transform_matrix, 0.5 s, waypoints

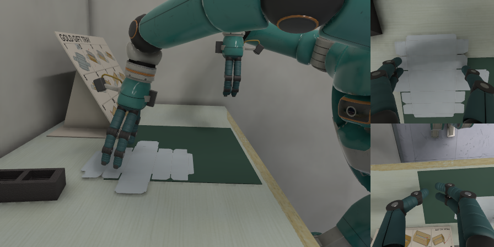R 411 -154 123, 0 0 -100, 0 100 0, 12, tips 0 -15 144, 12 13 145, -12 13 145. L 662 86 30, 23 1 -97, -7 -100 -2, 120, tips 0 69 145, 12 -68 146, -12 -68 146. Base. Camera 536 650 234, 0 -97 -25, -100 0 3
right matrix: -1.000 0.000 0.003 0.411 0.000 1.000 0.000 -0.154 -0.003 0.000 -1.000 0.123; gripper: 0.012; thumb: 0.000 -0.015 0.144; index: 0.012 0.013 0.145; middle: -0.012 0.013 0.145
left matrix: 0.970 -0.073 0.232 0.662 -0.077 -0.997 0.007 0.086 0.230 -0.024 -0.973 0.030; gripper: 0.120; thumb: 0.000 0.069 0.145; index: 0.012 -0.068 0.146; middle: -0.012 -0.068 0.146
base: 0.000 0.000 0.000

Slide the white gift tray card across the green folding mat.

right gripper: 0.022; thumb: 0.000 -0.020 0.145; index: 0.012 0.020 0.147; middle: -0.012 0.020 0.147
left matrix: 0.970 -0.073 0.232 0.661 -0.076 -0.997 0.007 0.087 0.231 -0.024 -0.973 0.020; thumb: 0.000 0.069 0.146
